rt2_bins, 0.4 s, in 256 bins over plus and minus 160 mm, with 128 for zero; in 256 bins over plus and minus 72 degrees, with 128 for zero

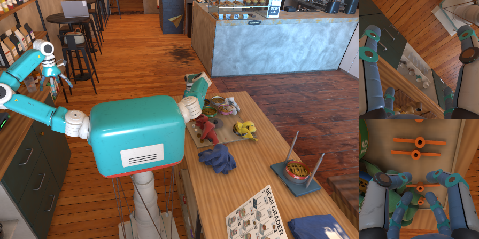R 579 -454 84, 0 1 -100, 72 70 1, 33, tips 0 -23 123, 23 0 124, 0 23 123, -23 0 123. L 334 374 462, 0 0 -100, 0 -100 0, 126, tips 0 73 123, 73 0 123, 0 -73 123, -73 0 123. Base. Camera -913 68 1073, 77 -23 -59, -28 -96 2

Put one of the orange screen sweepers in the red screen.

0 108 125 122 128 128 124 188 128 128 128 128 128 128 128 128 128 128 128 128 128 128 128 128 128 128 0 128 128 128 128 128 128 128 128 128 128 128 128 128 128 128
